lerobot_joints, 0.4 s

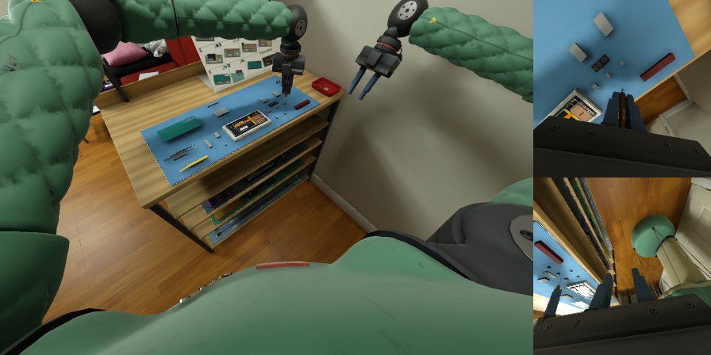R joints 75 79 -69 111 -61 93 -81, 614 -455 158, -21 45 -87, -91 -41 0, 34. L joints 101 0 -104 78 104 -79 46, 777 -264 103, 0 0 -100, -48 -88 0, 12. Torso joints 578. Base. Camera 131 -24 504, 54 -13 -83, -24 -97 0
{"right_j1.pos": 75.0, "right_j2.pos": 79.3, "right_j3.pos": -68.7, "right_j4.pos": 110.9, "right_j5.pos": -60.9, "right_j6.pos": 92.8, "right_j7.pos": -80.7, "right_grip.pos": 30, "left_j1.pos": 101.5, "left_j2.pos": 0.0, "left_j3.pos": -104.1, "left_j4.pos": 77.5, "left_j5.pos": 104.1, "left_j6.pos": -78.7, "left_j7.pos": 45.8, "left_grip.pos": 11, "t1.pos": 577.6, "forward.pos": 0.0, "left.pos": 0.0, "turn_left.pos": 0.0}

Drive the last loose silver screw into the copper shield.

{"right_j1.pos": 75.0, "right_j2.pos": 79.3, "right_j3.pos": -68.7, "right_j4.pos": 110.8, "right_j5.pos": -60.9, "right_j6.pos": 92.8, "right_j7.pos": -80.7, "right_grip.pos": 30, "left_j1.pos": 104.2, "left_j2.pos": 4.6, "left_j3.pos": -107.3, "left_j4.pos": 84.0, "left_j5.pos": 106.0, "left_j6.pos": -75.3, "left_j7.pos": 82.9, "left_grip.pos": 0, "t1.pos": 577.4, "forward.pos": 0.0, "left.pos": 0.0, "turn_left.pos": 0.0}
